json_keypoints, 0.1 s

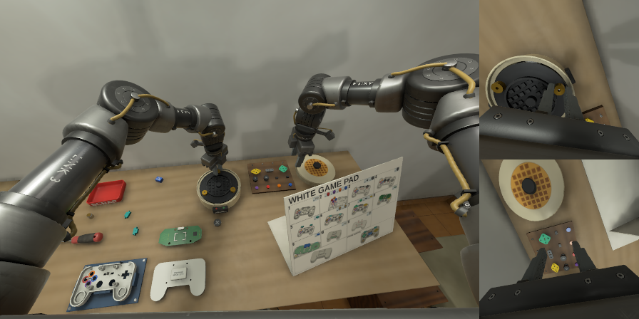R 624 -249 156, 0 0 -100, -100 -5 0, 50. L 635 71 77, 0 0 -100, 82 -58 0, 20. Base. Camera 156 -29 699, 65 1 -76, -1 -100 -2
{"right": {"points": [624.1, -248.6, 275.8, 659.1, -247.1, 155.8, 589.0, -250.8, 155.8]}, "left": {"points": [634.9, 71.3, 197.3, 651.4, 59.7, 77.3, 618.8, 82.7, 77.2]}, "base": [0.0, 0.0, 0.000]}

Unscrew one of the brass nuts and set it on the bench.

{"right": {"points": [623.5, -248.4, 275.9, 658.5, -246.9, 155.9, 588.4, -250.6, 155.9]}, "left": {"points": [634.6, 71.1, 196.2, 642.7, 65.8, 76.2, 626.0, 76.9, 76.2]}, "base": [0.0, -0.1, 0.000]}
